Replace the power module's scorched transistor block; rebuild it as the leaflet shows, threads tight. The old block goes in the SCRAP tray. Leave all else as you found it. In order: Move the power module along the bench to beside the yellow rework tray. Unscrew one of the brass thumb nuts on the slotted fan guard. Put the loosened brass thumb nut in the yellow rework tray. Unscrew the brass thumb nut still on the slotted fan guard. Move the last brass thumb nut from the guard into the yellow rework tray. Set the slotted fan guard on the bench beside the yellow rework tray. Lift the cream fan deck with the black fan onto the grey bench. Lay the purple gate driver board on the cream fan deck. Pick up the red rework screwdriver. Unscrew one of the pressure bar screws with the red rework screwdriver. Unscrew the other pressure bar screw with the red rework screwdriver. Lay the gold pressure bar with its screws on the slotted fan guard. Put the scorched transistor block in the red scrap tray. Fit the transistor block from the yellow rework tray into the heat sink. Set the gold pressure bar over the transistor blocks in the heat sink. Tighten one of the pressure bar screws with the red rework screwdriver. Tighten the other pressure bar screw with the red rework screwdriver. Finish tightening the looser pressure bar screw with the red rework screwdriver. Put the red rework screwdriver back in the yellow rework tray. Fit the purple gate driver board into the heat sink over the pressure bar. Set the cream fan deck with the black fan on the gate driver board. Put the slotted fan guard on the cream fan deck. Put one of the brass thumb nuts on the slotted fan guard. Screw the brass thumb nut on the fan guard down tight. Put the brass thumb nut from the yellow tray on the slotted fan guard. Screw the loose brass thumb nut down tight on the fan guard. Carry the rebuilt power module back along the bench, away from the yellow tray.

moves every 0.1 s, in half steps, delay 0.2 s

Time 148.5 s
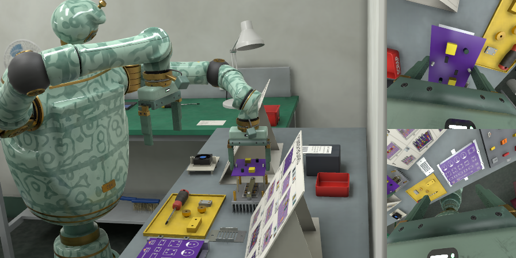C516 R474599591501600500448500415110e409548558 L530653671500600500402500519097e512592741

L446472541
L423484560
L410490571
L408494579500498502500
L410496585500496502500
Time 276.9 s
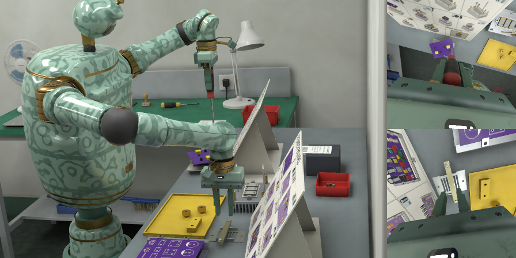C516 R508668620499600500402499522025e449589584 L504606742500600500479500402029e485566810

hold
hold
R500498500
hold
R498502500
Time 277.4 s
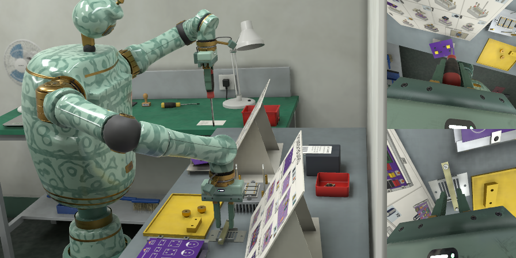C516 R508675620500600500402500522025e450593585 L504606742500600500479500402029e485566810

R496510500
R496516500
R498518500
R498512500
hold
R500500500
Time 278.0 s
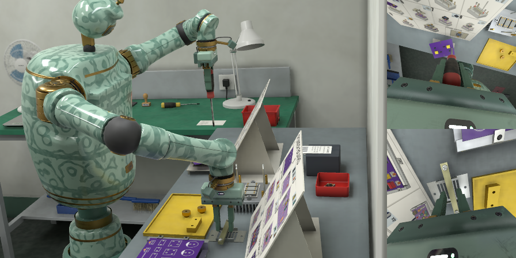C516 R507678620500600500402500522025e450595585 L504606742500600500479500402029e485566810

hold
hold
R498498500500500500475
hold
hold
hold
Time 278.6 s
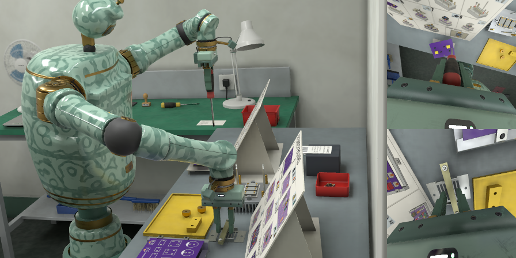C516 R507679620500600500402500522013e450595585 L504606742500600500479500402029e485566810

R500484500
R500460500
R500434500
R500416500
R500408504500500500500
